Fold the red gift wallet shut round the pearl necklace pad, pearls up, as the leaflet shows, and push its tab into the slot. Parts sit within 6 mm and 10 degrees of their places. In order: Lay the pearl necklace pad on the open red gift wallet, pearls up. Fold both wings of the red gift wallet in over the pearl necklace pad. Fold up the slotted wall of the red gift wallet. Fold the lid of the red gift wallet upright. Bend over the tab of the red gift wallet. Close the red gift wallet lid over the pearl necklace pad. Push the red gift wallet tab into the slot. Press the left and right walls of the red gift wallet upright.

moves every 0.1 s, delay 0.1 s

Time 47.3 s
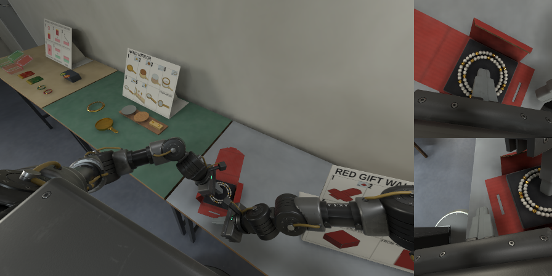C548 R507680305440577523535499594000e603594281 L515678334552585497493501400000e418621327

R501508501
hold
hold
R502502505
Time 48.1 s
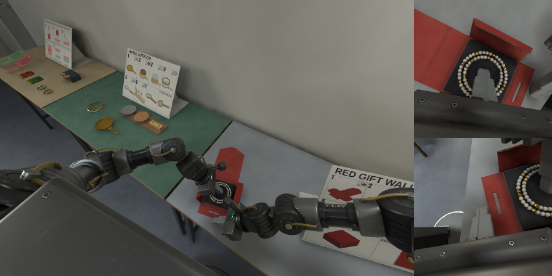C548 R508681307439576522535500594000e602595281 L515678335552586497493501400000e418621327

R501498506
R501495505
R501492505
R501490505
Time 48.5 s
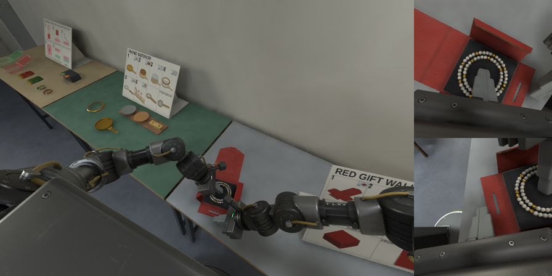C548 R508680308440577522534501594000e603594281 L515678335552585497493501400000e418621327

R502489507
R502488508
R503488510
R503490511
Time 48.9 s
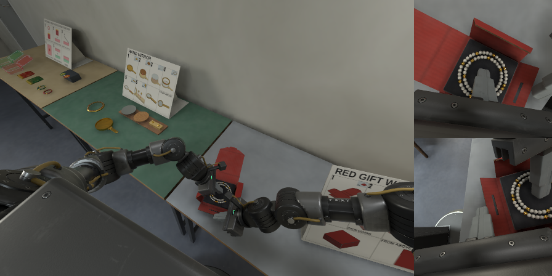C548 R508676309440577522534501594000e604591282 L515678335552585497493501400000e418621327

R504491513
R504493514e500489505
R505495516
R505499516
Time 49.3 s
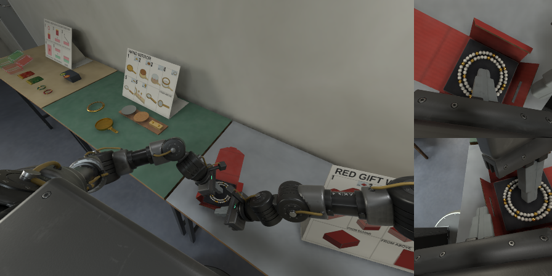C548 R510673313439576522534500594000e604587284 L515678335552585497493501400000e418621327

R505501517
R504503514
R503502511
R503502508
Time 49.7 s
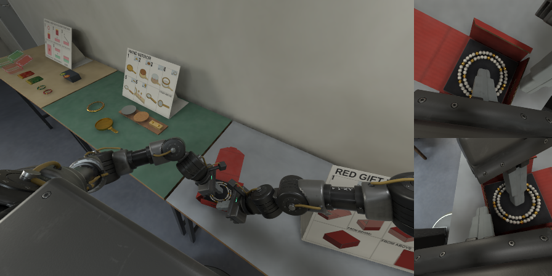C548 R511673318440576522535500594000e603586284 L515678335552585497493501400000e418621326

R502502506
R501502504
hold
hold
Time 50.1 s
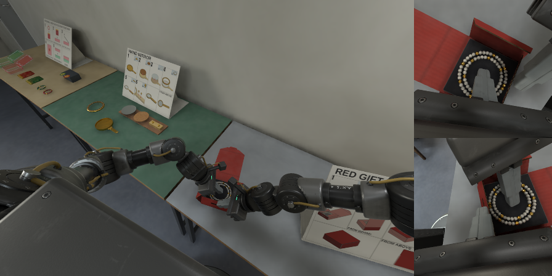C548 R512674320440576522535500594000e603586284 L515678335552585497493501400000e418621327

R498498495
R497496490
R496493486
R496491487
R497492492500501500500 L500500498
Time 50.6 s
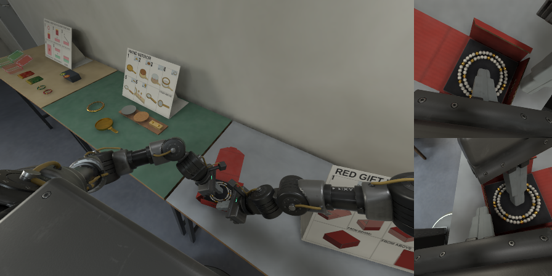C548 R511672316440577523535500594000e604586284 L515678335552585497493501400000e418621326

R499496497500503500500 L500497499
R500497501500505500500 L502490505499499500500
R501496503500508500500 L505483515499497500514e508494509
R501495505499510500500 L509482530500494500512
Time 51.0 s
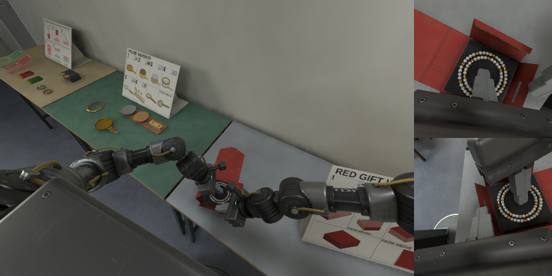C548 R510670315441577525539500592000e605586283 L515676335552585497493500400000e419620328

R501497508499512499500 L512487542500492500529
R501498513499513498500 L514494553500489499500
R501500516499515498500 L514500557500488499535
R501501519498516497500 L514505558500488499500
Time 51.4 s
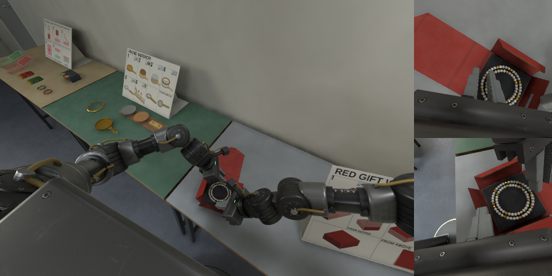C548 R510669318447578533553500585000e603586284 L520672352552585502505500400031e426617333

R501502520498517497500 L513506558500488499532
R501501521498517497500 L512508558499489498500
R503504520498517497500 L510509558499489498520
R503507519498517498500 L509511551500491499500
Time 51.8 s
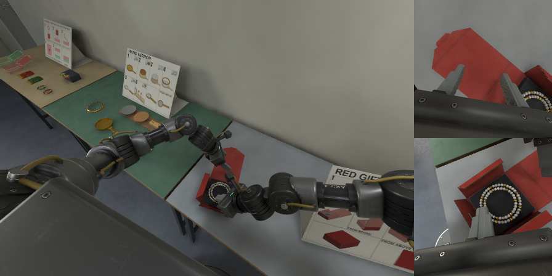C548 R511669326458580542570500571000e597587286 L525674374553584509519498402077e435613338

R504512517499517498500 L506511542500492499500
R504516514499516499500 L504512527
R504517510500513499500 L501511514
R502515507500508500500 L499510504501499500500
